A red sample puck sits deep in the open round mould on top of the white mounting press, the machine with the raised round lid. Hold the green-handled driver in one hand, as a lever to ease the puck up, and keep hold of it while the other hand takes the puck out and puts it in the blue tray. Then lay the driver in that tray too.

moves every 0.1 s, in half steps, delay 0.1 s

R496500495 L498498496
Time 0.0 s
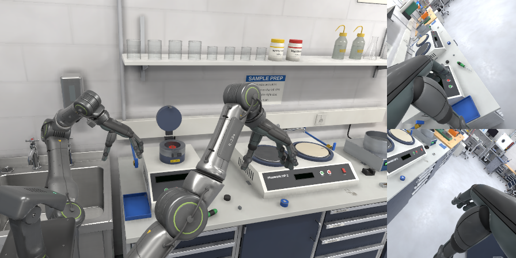C522 R561603445500600500596500528114t518487647i525624648m505625649r485625645l467623622e498608389 L437636507500600500404500472114t518513647i525376648m505376649r485375645l467377622e355629543

hold
Li501500500r500512501l500503501
Li502500500m501500500r500549492l502526508
Li503500500m502500500r502570465l507563495
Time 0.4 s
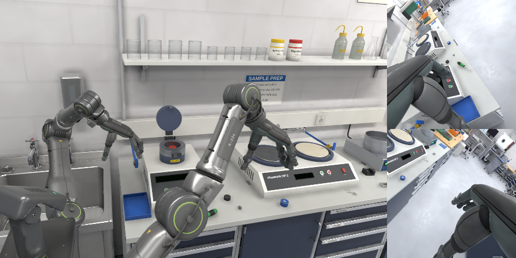C522 R560603445500600500596500528114t518487647i525624648m505625649r485625645l467623622e498608389 L437636507500600500404500472114t518513647i526376649m505376649r485394645l467385626e356630544

Lm503500500r503559437l509571462
Lm502500500r503527445l506546446
Ll501513457
Ll500500484
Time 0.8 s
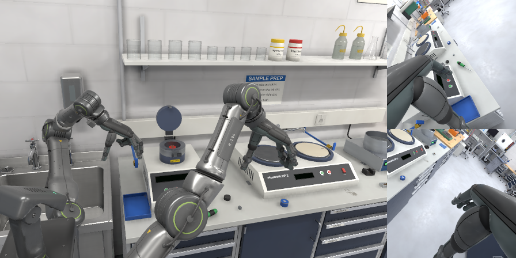C522 R560603445500600500596500528114t518487647i525624648m505625649r485625645l467623622e498608389 L437636507500600500404500472114t518513647i528376648m508376649r488452581l474455578e356629544

Lr500500498
R498496494 L500494496l501500498e500496500
R498492494e496490502 L500488496e500492500
R498484494e496482502 L498480496e500484500
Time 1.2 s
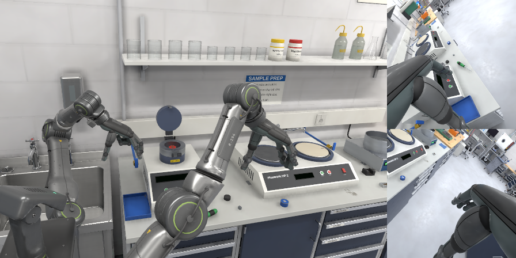C522 R561603445500600500596500528114t518487647i525624648m505625649r485625645l467623622e498608389 L437636507500600500404500472114t518513647i528376648m508376649r488452579l475455573e355629544

R496474495e499474503 L498472494l501499498e506476504
R496464495e499464503 L498462496e507468506
R496454495e499454503 L500452496l500499499e507458506
R496444495e492440501 L500442496e498444496
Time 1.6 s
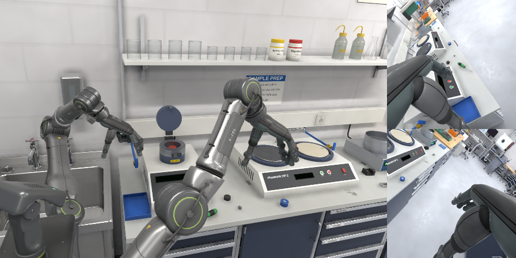C522 R560598445500600500596500528114t518487647i525624648m505625649r485625645l467623622e498603389 L437631507500600500404500472114t518513647i528376648m508376649r488452579l475454571e355624543

R498434494e478420501 L500432496e482428484
R496500495e535522506 L498496496e593522560
Re510528502 L498516494e533534527
R498538496e503540503 Le516542513
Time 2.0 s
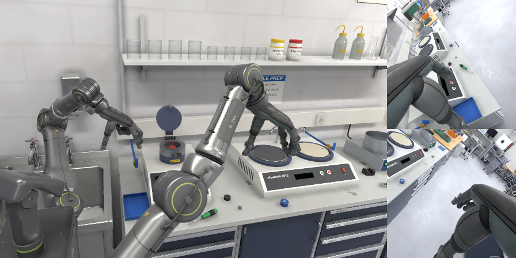C522 R559593444500600500596500528114t518487647i525624648m505625649r485625645l467623622e499600389 L436626507500600500404500472114t518513647i528376648m508376649r488452579l475454572e357620545

hold
hold
L493496488499502498500
L509502474491508500500
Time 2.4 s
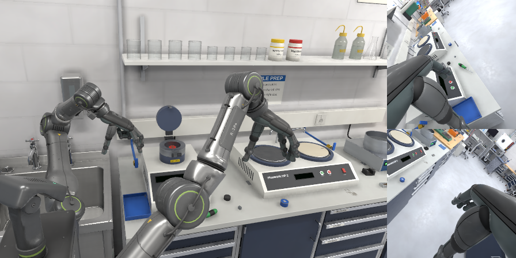C522 R560596445500600500596500528114t518487647i525624648m505625649r485625645l467623622e498601389 L436629507500600500404500472114t518513647i528376648m508376649r488452579l475454572e355622543

L527512462483516501500
L534518453477520501500
L532516447474522500500
L529514446474522500500e547524532
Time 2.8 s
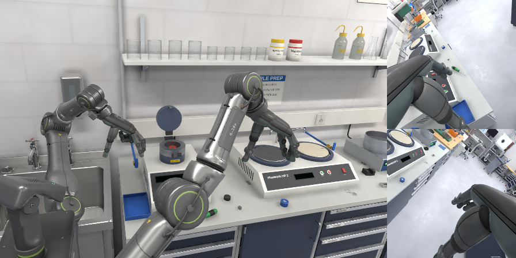C522 R561596445500600500596500528114t518487647i525624648m505625649r485625645l467623622e498601389 L441631501499600490402497481114t518513647i528376648m508376649r488452579l475454572e358623545

L528514449472520501500e563536540
L532518443468522503500e593552554
L538522422458528503500
L543522403448536505500
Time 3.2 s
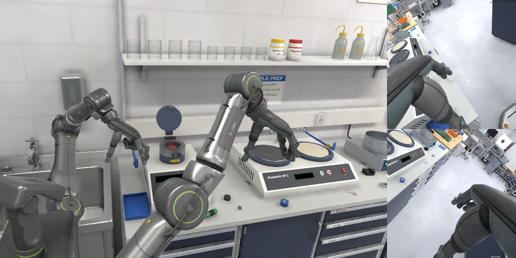C522 R560596445500600500596500528114t518487647i525624648m505625649r485625645l467623622e498601389 L445634492496597475400494493114t518513647i528376648m508376649r488452579l475454572e369629552

L539520389438540507500
L532512384432540510500
L523502388429536513500
L515492393428534516500
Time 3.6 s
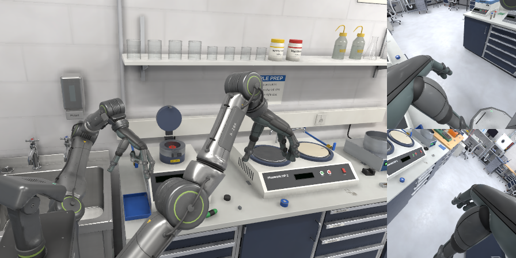C522 R561596445500600500596500528114t518487647i525624648m505625649r485625645l467623622e498601389 L450637475484583447402491516114t518513647i528376648m508376649r488452579l475454572e385639559

L508484403429532518500
L504474413428532520500
L502468423429530522500
L497460434428528525500
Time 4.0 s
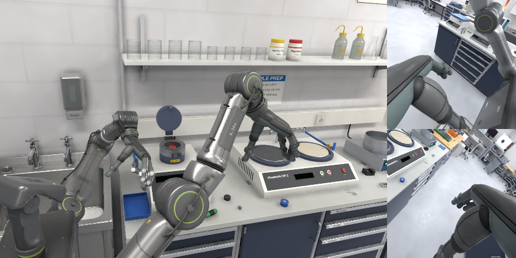C522 R561596445500600500596500528114t518487647i525624648m505625649r485625645l467623622e498601389 L450633460465557426407491536114t518513647i528376648m508376649r488452579l475454572e401653562

L498456444429526528500
L498452455428526531500
L498448466429524533500
L501446478432524534500
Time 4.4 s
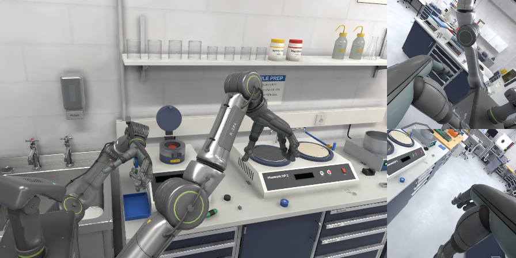C522 R560596445500600500596500528114t518487647i525624648m505625649r485625645l467623622e498601389 L449624452448521417415494552114t518513647i528376648m508376649r488452579l475454572e415668561

L503446488433524536500
L507448497437522536500
L512454503442520536500
L514460507449518533500
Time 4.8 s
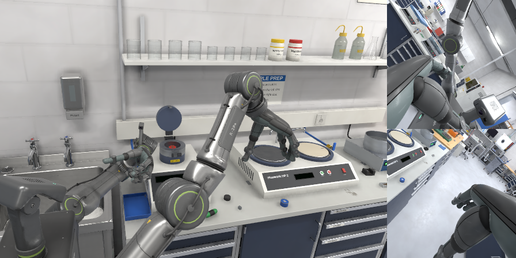C522 R561596445500600500596500528114t518487647i525624648m505625649r485625645l467623622e498601389 L450615452438484423422499563114t518513647i528376648m508376649r488452579l475454572e426684558

L513466510456516530500
L511474510466514523500
hold
L503490503
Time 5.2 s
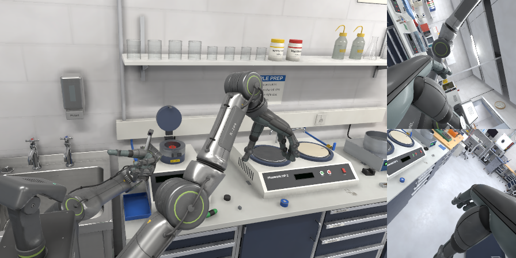C522 R561596445500600500596500528114t518487647i525624648m505625649r485625645l467623622e498601389 L452610454436461434428502569114t518513647i528376648m508376649r488452579l475454572e432694554

L500494500495502504500
L498496496
L498498496
hold
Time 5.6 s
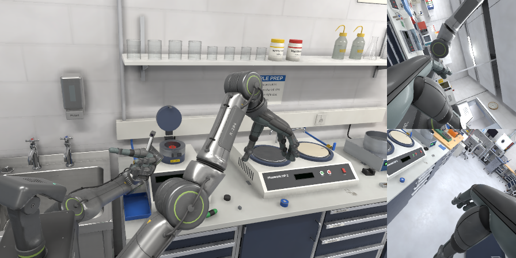C522 R560596445500600500596500528114t518487647i525624648m505625649r485625645l467623622e498601389 L452609455436458435428502570114t518513647i528376648m508376649r488452579l475454572e433695553

L501490497499500503500
L507466501492500508500
L520436511483500516500
L540408526472500525500
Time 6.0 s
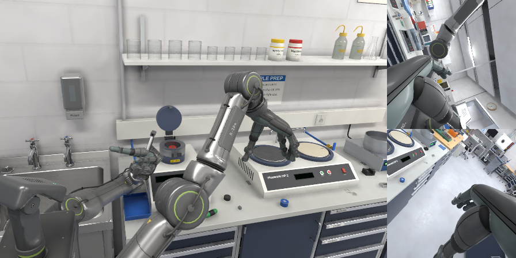C522 R560596445500600500596500528114t518487647i525624648m505625649r485625645l467623622e498601389 L453605455437454437428502570114t518513647i528376648m508376649r488452579l475454572e434694553

L559390542465502535500
L572382556460504539500
L579380566456508543500
L583380571454510544500
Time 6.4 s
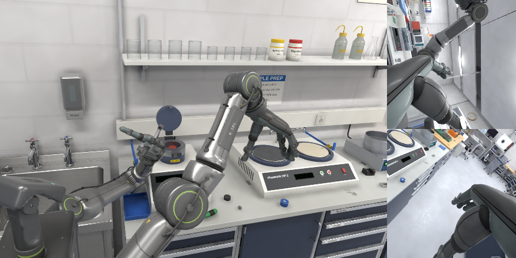C522 R558595446500600500596500529114t518487647i525624648m505625649r485625645l467623622e497601389 L462588465448433448428502570114t518513647i528376648m508376649r488452579l475454572e439692551

L599382568453514547500
R523512483 L512516477506500498500
R517508488501500502500 L513516479
R512508493 L514514481
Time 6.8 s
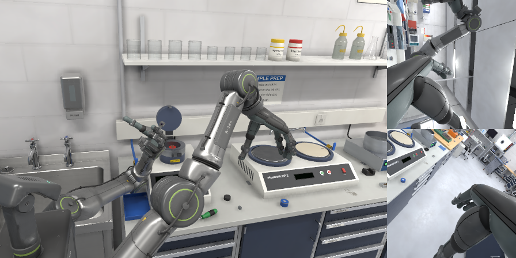C522 R558595446500600500596500528114t518487647i525624648m505625649r485625645l467623622e499601389 L462587465449431449428502570114t518513647i528376648m508376649r488452579l475454572e440692551

hold
hold
R513508505 L516504506 E504514
R499504522 L504508524499498503500
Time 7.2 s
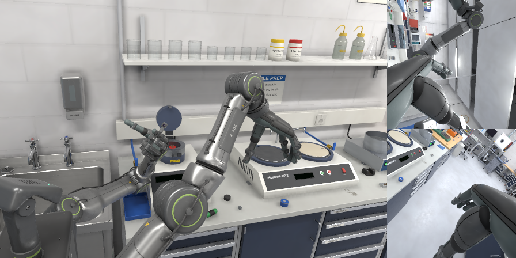C522 R562596439500600501596500527114t518487647i525624648m505625649r485625645l467623622e499601388 L465586458447433447429501571114t518513647i528376648m508376649r488452579l475454572e443691550

R489504544 L499514548495498504500
R490508554e487498505 L503520564
R492508549e494502500 L506524567
R491506545 L493504529498500501500
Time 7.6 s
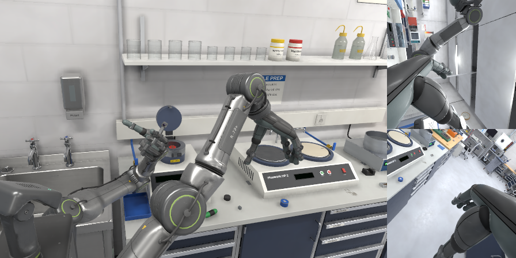C522 R560596444500600500596500529114t518487647i525624648m505625649r485625645l467623622e495599390 L463586461445434449430503571114t518513647i528376648m508376649r488452579l475454572e439690551

R497500514 L496498502
R513502484 L507494475
R517500469 L520500470503498503500
R507504495500500500500 L508500494501500502500
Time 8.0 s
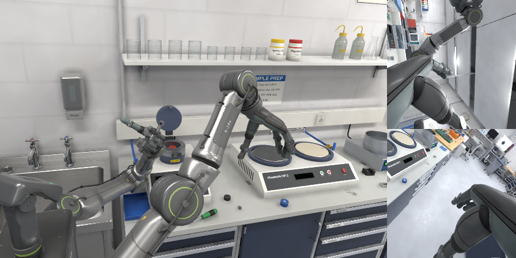C522 R558596446500600500596500529114t518487647i525624648m505625649r485625645l467623622e497601390 L461586463446434449429503571114t518513647i528376648m508376649r488452579l475454572e440690551

R503502503 L508500499
R496502512 L507504506
R492500523 L502508521
R493504531 L505512533
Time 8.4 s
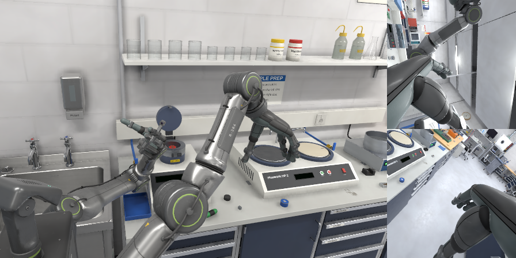C522 R560595442500600500596499529114t518487647i525624648m505625649r485625645l467623622e498601390 L461584458444435448430503571114t518513647i528376648m508376649r488452579l475454572e441689551

R494506533 L499504524498500501500
R492502534 L496506528498500501500
R492500534
L496504526
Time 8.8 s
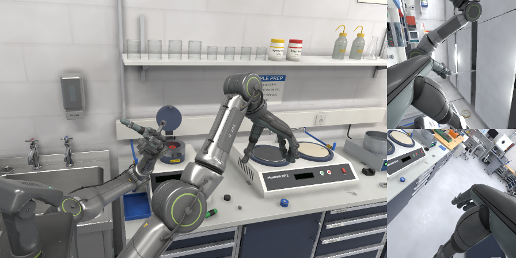C522 R560597443500600500596500529114t518487647i525624648m505625649r485625645l467623622e496600391 L461585458443436449431504572114t518513647i528376648m508376649r488452579l475454572e440688551

L487504527497500499500
R493496505
R509496470
R506502478503500501500 L508496477
